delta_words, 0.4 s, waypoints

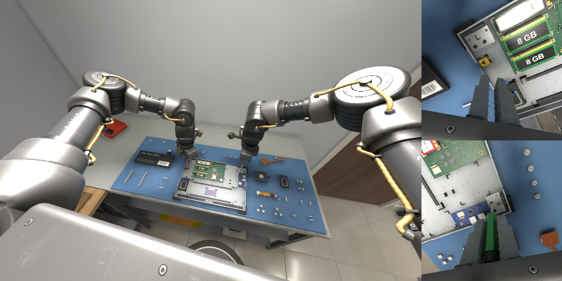R 159 571 380, 0 100 0, 33 0 94, 16. L -117 593 394, -8 99 -6, 61 0 -79, 9. Base. Head 14 48. Camera 691, 0 74 67, 100 0 0

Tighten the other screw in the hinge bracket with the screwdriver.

R down 3 near 1 ccw 23 close 16 L right 0 open 1 E499500
